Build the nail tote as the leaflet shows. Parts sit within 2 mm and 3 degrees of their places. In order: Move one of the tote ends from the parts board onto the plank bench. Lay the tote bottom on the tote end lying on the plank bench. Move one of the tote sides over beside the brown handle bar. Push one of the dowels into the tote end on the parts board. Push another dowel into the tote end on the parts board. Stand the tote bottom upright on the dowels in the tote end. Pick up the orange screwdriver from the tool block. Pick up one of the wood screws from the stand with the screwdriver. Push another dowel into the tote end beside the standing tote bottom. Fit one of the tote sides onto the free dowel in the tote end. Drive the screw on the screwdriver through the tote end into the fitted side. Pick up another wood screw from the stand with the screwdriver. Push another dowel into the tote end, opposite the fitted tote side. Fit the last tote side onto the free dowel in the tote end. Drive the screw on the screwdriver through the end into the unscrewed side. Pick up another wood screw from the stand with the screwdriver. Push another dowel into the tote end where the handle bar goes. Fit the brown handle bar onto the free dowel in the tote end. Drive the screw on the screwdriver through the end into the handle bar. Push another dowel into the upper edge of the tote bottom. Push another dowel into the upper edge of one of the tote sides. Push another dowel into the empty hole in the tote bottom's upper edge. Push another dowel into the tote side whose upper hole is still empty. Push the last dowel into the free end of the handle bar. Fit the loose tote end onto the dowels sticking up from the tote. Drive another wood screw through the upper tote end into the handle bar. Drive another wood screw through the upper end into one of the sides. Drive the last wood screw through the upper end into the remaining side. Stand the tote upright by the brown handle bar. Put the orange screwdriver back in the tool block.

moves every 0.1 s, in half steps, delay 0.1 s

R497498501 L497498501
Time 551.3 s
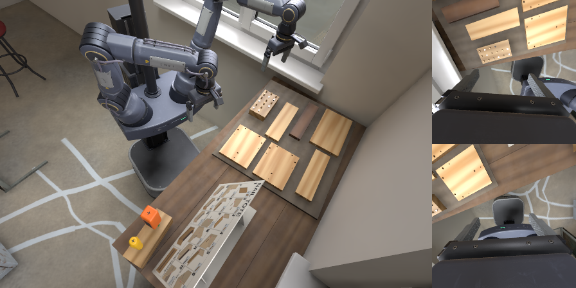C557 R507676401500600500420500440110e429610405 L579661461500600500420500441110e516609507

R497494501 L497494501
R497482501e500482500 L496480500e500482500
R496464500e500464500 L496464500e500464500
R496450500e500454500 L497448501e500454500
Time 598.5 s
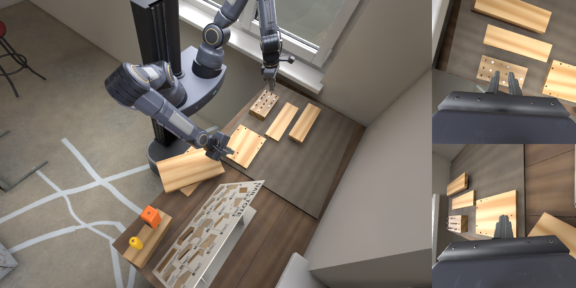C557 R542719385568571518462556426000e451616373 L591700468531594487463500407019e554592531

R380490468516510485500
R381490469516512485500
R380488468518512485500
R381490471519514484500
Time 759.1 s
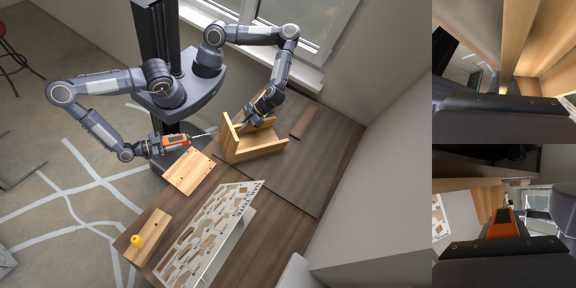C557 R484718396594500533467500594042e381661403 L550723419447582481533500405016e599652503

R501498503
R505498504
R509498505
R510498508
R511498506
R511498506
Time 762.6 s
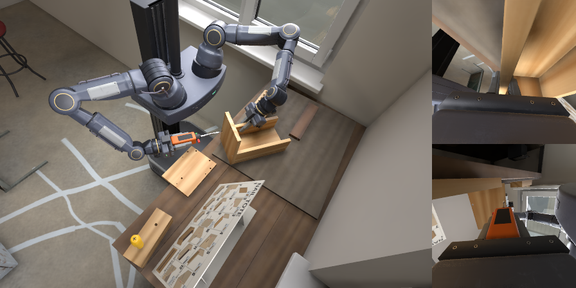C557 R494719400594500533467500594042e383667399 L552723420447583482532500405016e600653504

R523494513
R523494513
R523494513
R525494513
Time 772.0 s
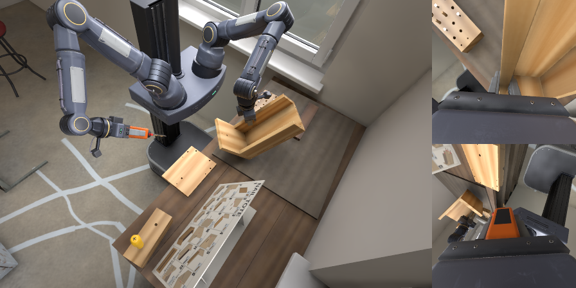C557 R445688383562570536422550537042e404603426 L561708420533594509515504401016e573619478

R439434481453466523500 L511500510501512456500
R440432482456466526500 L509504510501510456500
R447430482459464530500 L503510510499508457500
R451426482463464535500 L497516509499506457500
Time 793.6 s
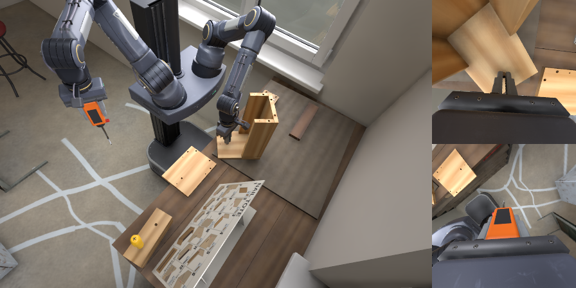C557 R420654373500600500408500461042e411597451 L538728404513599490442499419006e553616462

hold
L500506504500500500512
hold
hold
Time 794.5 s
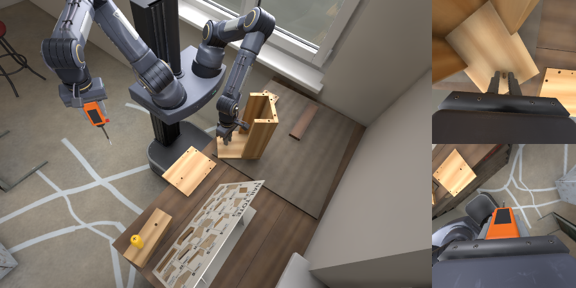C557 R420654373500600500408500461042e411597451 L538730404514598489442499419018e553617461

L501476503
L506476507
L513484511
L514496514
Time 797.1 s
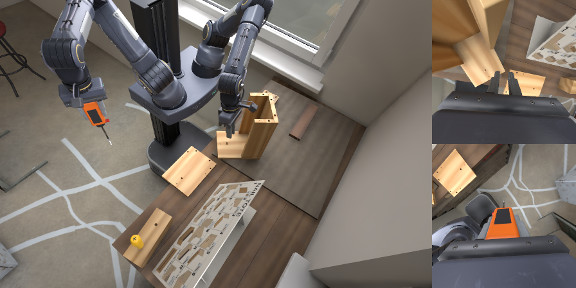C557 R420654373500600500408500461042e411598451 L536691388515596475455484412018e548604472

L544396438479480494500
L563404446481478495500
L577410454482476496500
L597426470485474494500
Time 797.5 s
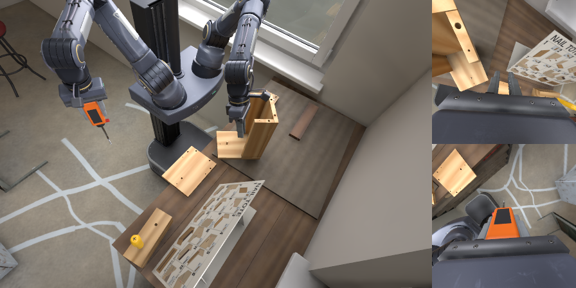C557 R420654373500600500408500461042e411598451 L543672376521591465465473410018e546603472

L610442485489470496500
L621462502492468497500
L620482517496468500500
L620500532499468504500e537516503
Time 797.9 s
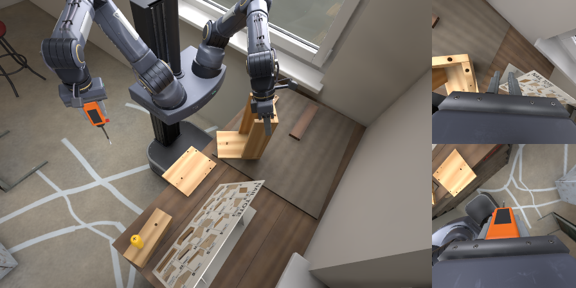C557 R420654373500600500408500461042e411598451 L566658371532587462485465407018e548605471

L618512544500466504500e542516507
L614528555502466507500
L605542562503466510500
L593552571504466512500
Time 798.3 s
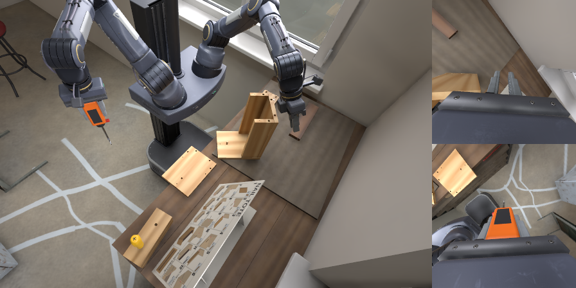C557 R421654373500600500408500461042e411598451 L591660378537588471509465407018e556608473

L582558577506466513500
L572566582506468513500
L566570586508468514500
L558574592510470514500
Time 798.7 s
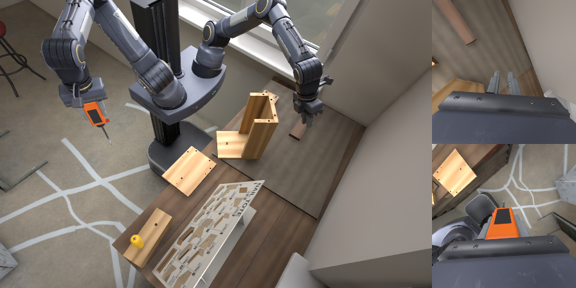C557 R421654373500600500408500461042e411598451 L608672393534592483534471411018e564610477

L551576592510472514540
L549576593513474511540e537520522
L548578595514474509540
L548578595516474508540
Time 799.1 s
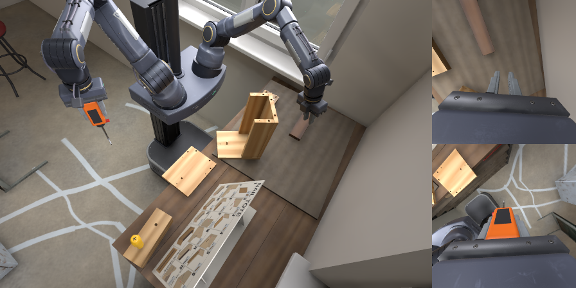C557 R421654373500600500408500461042e411598451 L620688411527596496554481418018e571613482

L550574595514474507540
L551574593515474506500
L553570592513474505500
L557570589511474504500
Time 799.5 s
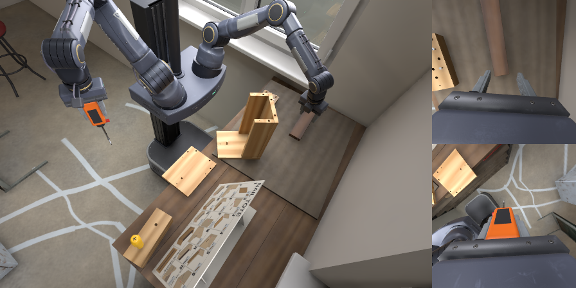C557 R421654373500600500408500461042e411598451 L629702428522597509567492426058e577618485

L556570585509474503500
L546570566506478502500e536548511
L531564543501484503500
L515550523
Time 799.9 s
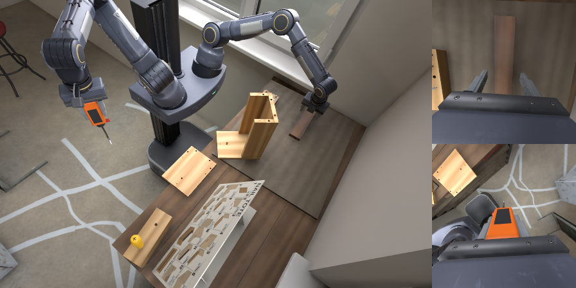C557 R421654373500600500408500461042e411598451 L641719447516596521581500441073e585627487

L504532508
L499514502
hold
hold
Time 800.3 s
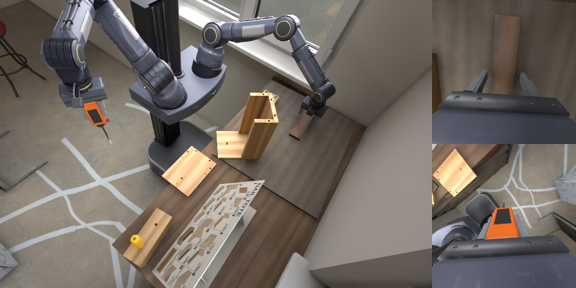C557 R421654373500600500408499461042e411598451 L643727449514597521583500444073e587632487

hold
hold
L498498499
hold
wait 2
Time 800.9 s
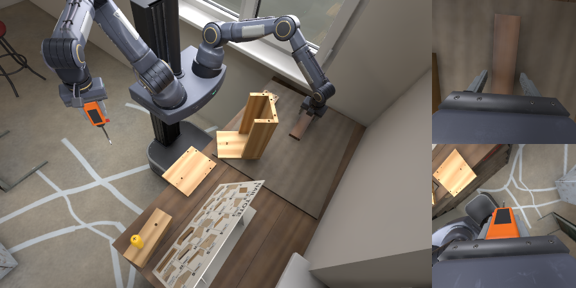C557 R421654373500600500408499461042e411598451 L643727449514597521583500444073e587632487

L499510502
L499520504
L499530504
L499534504
L499532502
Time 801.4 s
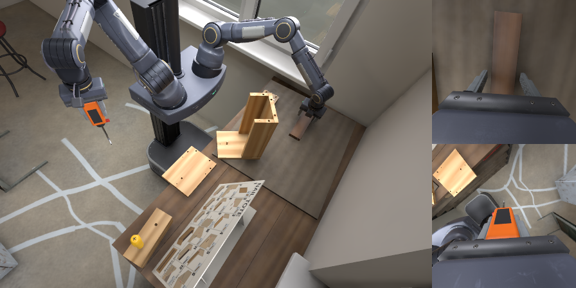C557 R421654373500600500408500461042e411598451 L643730449514597521583500444073e588634486

L499522502
L499512502
L499504502
hold
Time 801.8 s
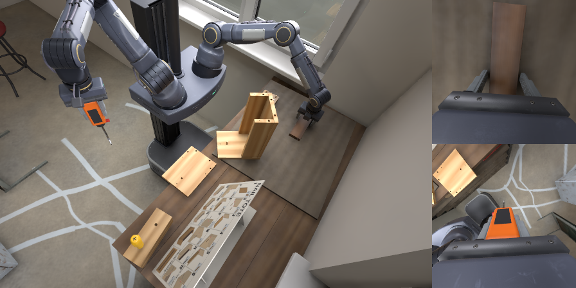C557 R421654373500600500408499461042e411598451 L643736449514597521583500444073e589637485

L499498502500500500460
L499498502500500500460
L499498502500500500460
L497498501500500500460
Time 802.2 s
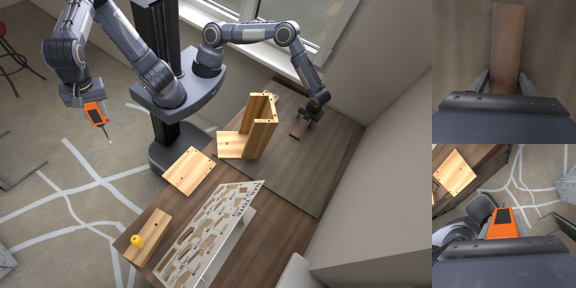C557 R421654373500600500408500461042e411598451 L643736449514597521583500444061e589637485

L499498502500500500490
L499498502500500500490
L499498502500500500490
hold
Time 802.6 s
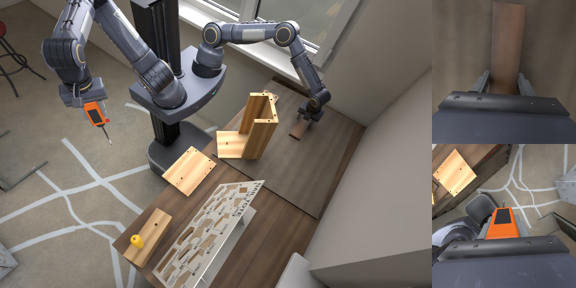C557 R421654373500600500408500461042e411598451 L643736449514597521583500444060e589637485

hold
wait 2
L499490502
L499476502
L497452501499500497500
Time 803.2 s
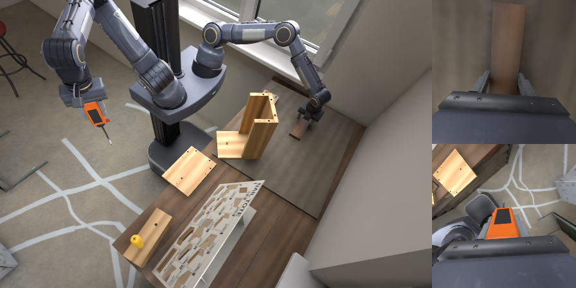C557 R421654373499600500408499461042e411598451 L643735449514597522583500444060e589637485

L492430504497500497500
L479404511494502493500
L464394521493502491500
L452390527487500489500e450396567
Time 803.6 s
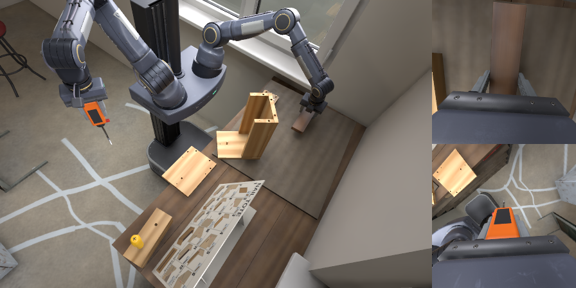C557 R421654373499600500408499461042e411598451 L641722450517597519582497443060e585626489

L441390532485498490500e442398581
L433392537479496492500
L431396536476496495500
L429398537471494498500
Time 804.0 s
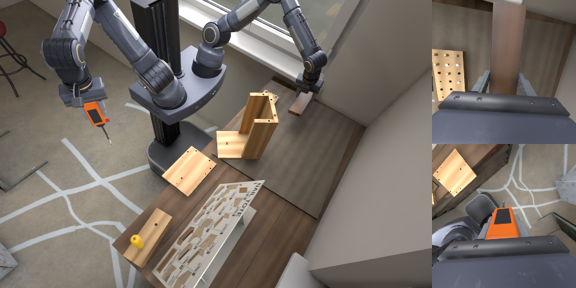C557 R421654373499600500408499461042e411598451 L630700456524597509582484445060e573605504

L427402537465496502500
L424408534454496509500
L422418527446498514500
L426436515439500520500
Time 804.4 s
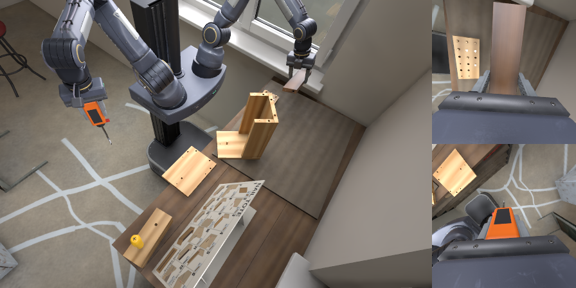C557 R421654373500600500408500461042e411598451 L613679464522595480584471455060e555592527

L435456504438504524500
L452482486440504529500
L466500470439504533500
L486524452442504536500
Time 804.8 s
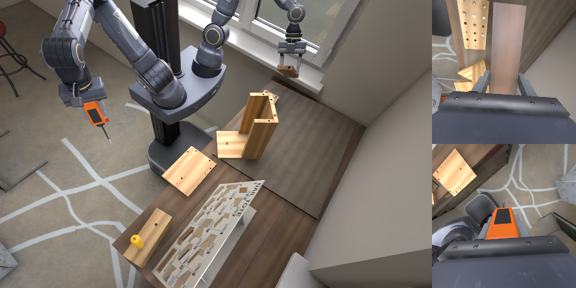C557 R420654374500600500408500461042e411598451 L600671463506581442589470466060e541589540

L503542439443504539500
L516560429446502542500
L522572423451502541500
L514580422458504540500
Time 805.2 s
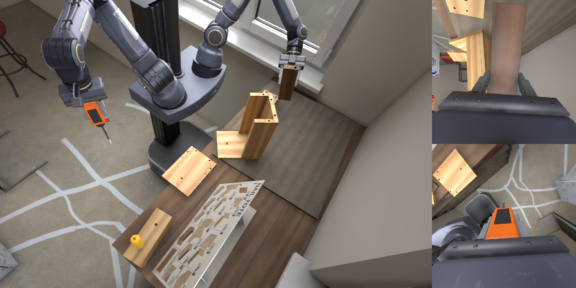C557 R421654373500600500408500461042e411598451 L600681450485551416595484473060e560596536

L503582429463506535500
L495574451476504525500
L493564474486504514500
L495548490493502506500
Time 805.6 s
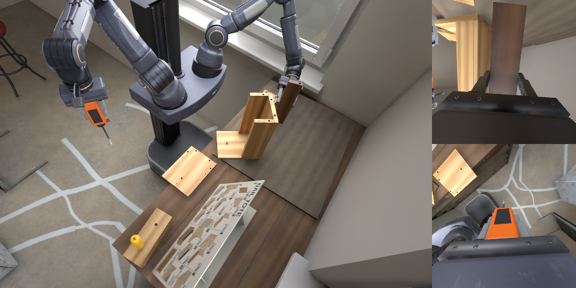C557 R421654373500600500408499461042e411598451 L601695438474529408596498472060e586618531

L497532497
L499520502
L499510502
L499504502
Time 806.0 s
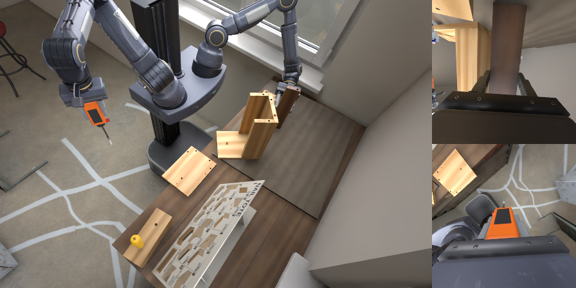C557 R421654373499600500408499461042e411598451 L601704437472525407596500471060e591626530

L497500501
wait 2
L499500502
hold
L499500502500500500524
hold
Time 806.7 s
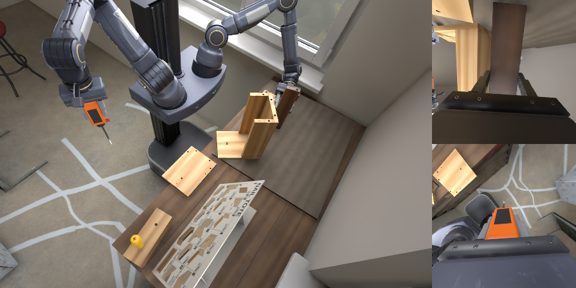C557 R421654373500600500408499461042e411598451 L600704437472525407596500471060e591626530

hold
hold
hold
hold
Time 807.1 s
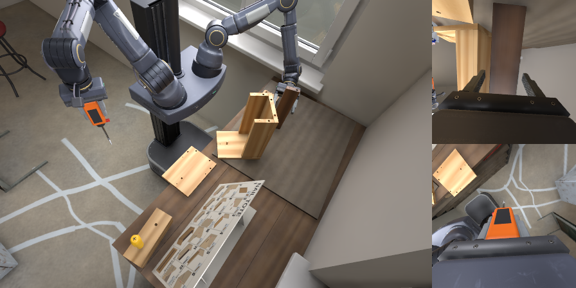C557 R421654373500600500408499461042e411598451 L601704437472525407596500471083e591626530

L499498502
L502496511
L505490525
L510484542
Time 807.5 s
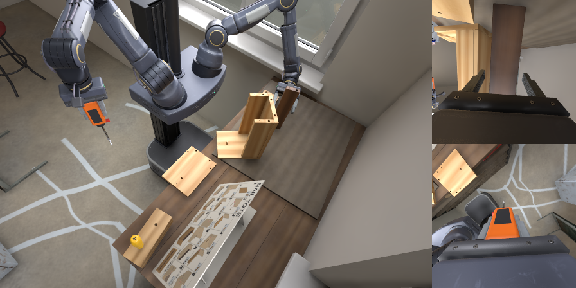C557 R421654373500600500408499461042e411598451 L601704438472525407596500471084e591626530

L514476554501500498460
L510466559505502493460
L502454552510506485460
L489436541519514471460
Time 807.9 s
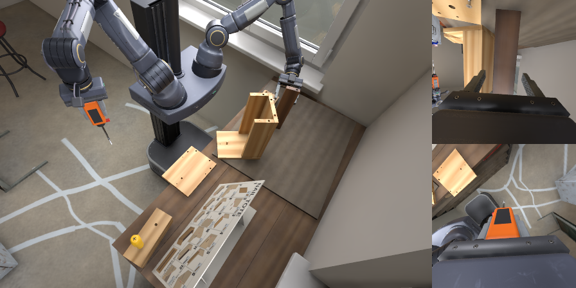C557 R421654374499600500408499461042e411598451 L603698449472528408595497470074e587621535

L476418530528520459469
L468412522533522450500
L465418519534522449500
L465426519537524447500
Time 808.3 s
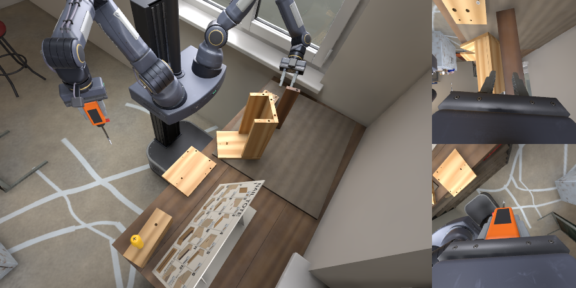C557 R421654373499600500408499461042e411598451 L599682455473554420587477456036e569602535

L464440517535522451500
L464452512535522451500
L462464510536522449500
L464482506538522450500
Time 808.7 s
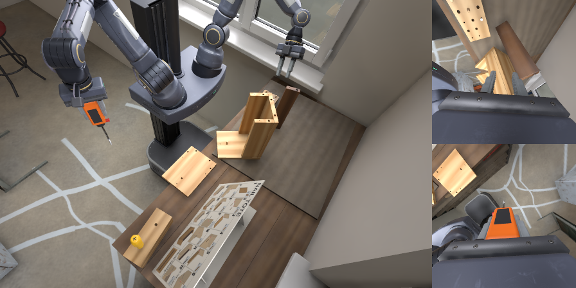C557 R420654374499600500408499461042e411598451 L591671458487580441567463435036e547590538

L465494502540520449500
L468510494540518449500
L473522492538518448500
L479538488538520448500
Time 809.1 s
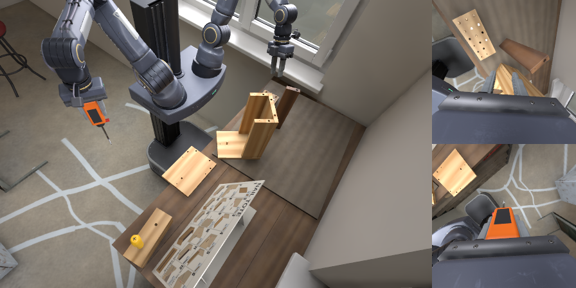C557 R420654374500600500408499461042e411598451 L585670457508592463546463419036e539588540

L487550482538520448500
L496562477534522449500
L503568474530526447500
L508574473526532448500e554518394
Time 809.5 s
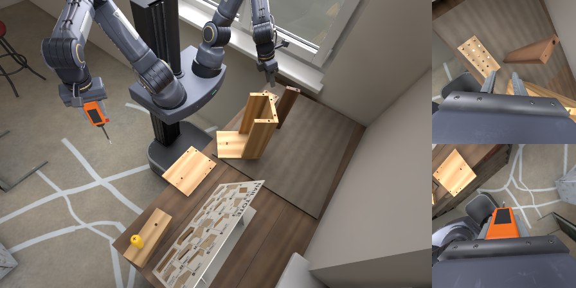C557 R420654373500600500408499461042e411598451 L581680454538591484521474406036e546588530

L511574470524534447500
L514576469519536447500
L516574468515538448500
L522566470509532459500
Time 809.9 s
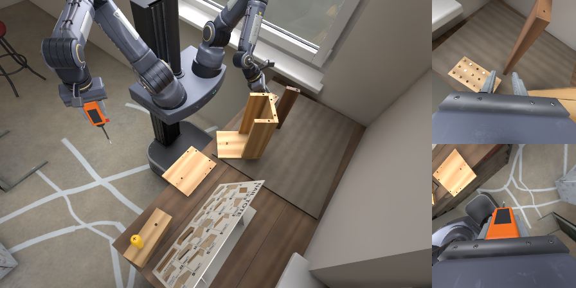C557 R420654373500600500408499461042e411598451 L584697446569571485487491401036e556593506

L527558474506526468500
L530542481503514482500
L524526492501506492500
L515510499
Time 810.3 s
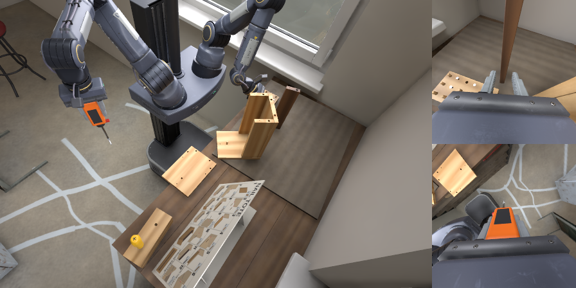C557 R420654373500600500408500461042e411598451 L588708441578558476472499404036e562604485

hold
hold
hold
L507502498
L517508495
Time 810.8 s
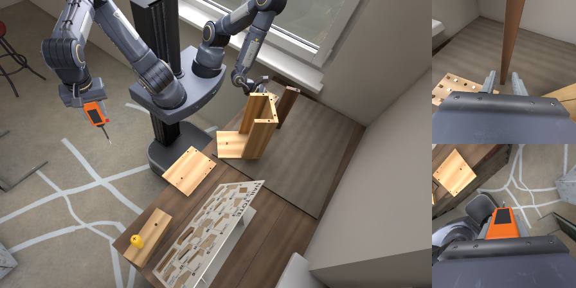C557 R420654373500600500408500461042e411598451 L590709441579557476471500404036e563605484

L529520491502500501500
L538528490
L542530490
L538526490
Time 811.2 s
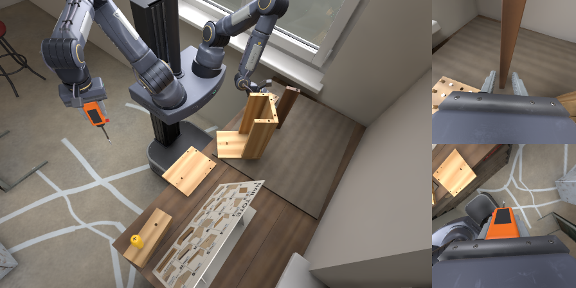C557 R420654373500600500408500461042e411598451 L595713439578558477471500404036e566609482

L528518493
L518512496
hold
hold
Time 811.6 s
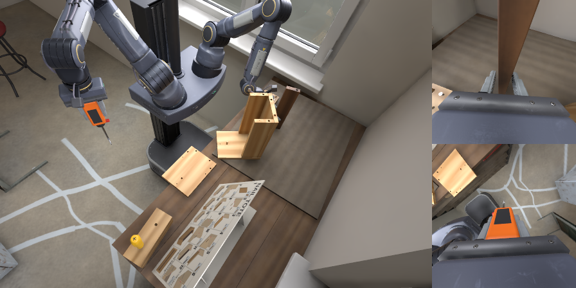C557 R421654373500600500408500461042e411598451 L602717437578558477471501404036e570613481

hold
L499498502500500500464
hold
hold
hold
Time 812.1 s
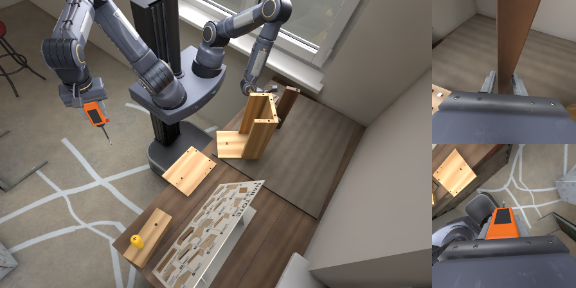C557 R420654373500600500408500461042e411598451 L602717437578558477471501404036e570613481

hold
hold
hold
hold
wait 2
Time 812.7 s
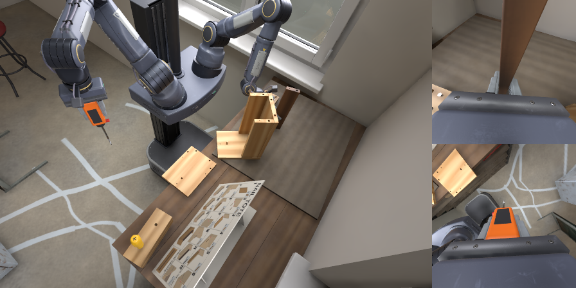C557 R421654373500600500408500461042e411598451 L602717437578558477471501404018e570613481

L500500504
hold
hold
L500490504500500500500
L499474504
